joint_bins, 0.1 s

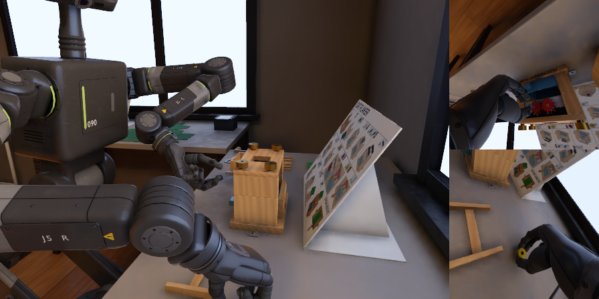R joints 62 60 -60 82 92 -55 -30, 556 -341 16, 0 0 -100, 73 68 0, 18, tips 15 29 125, 24 62 125, 6 63 126, -10 40 66, -21 39 60. L joints 102 6 -116 128 28 -92 -36, 429 -16 110, 100 3 -2, 1 32 95, 14, tips 15 -32 124, 24 -61 126, 6 -61 125, -10 -41 66, -21 -39 60. Torso joints 224. Base. Camera 640 -703 377, -26 93 -28, 97 26 -2

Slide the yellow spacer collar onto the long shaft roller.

128 128 128 128 128 128 128 4 128 128 128 128 128 128 128 128 128 128 128 128 129 128 128 128 128 128 128 128 128 128 37 128 128 128 128 128 128 128 128 128 128 128 128 128 128 128 128 128 128 128
